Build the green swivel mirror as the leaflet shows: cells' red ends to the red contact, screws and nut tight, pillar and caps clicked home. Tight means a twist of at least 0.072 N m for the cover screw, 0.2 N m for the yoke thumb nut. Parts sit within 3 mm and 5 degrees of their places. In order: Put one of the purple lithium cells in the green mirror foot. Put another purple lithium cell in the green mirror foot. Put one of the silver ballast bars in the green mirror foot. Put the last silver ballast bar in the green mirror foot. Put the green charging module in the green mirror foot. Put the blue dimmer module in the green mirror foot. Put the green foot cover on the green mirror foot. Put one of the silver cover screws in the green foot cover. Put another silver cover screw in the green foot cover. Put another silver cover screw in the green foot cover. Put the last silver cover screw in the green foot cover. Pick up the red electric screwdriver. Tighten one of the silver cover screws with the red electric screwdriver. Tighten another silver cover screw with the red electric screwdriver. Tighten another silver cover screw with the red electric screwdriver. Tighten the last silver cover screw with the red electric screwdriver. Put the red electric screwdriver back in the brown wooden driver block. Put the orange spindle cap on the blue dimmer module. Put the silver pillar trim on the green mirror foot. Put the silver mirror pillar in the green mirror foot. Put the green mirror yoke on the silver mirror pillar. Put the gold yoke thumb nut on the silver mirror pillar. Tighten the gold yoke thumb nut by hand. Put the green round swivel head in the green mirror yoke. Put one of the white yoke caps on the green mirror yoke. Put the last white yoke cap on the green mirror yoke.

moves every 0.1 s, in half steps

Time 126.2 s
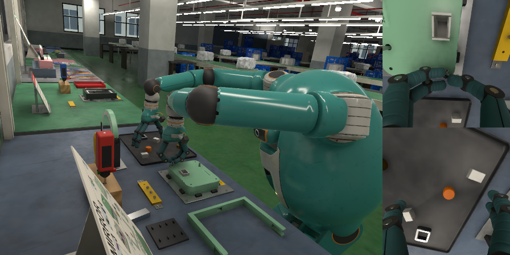C518 R464606516500600500439500421126t500419642i512579643m488579643e524538560 L493607467500600500413500450001t500510629i512491630m488493629e511534396

L500502500
hold
hold
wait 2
L500502500
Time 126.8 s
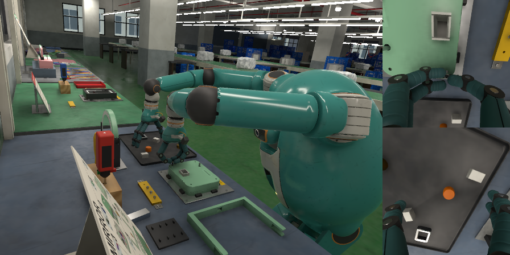C518 R464606516500600500439500421126t500419642i512579643m488579643e524538560 L493608467500600500413500450002t500511629i512491630m488493629e511534396

L500506500
L500508500
L500506500
L500506500
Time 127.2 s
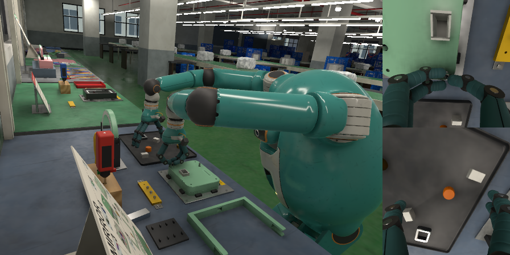C518 R464606516500600500439500421126t500419642i512579643m488579643e524538560 L493609467500600500413500450002t500511629i512491629m488493629e511535396

L500506500
L500500500
Lt500498499i500502500
hold
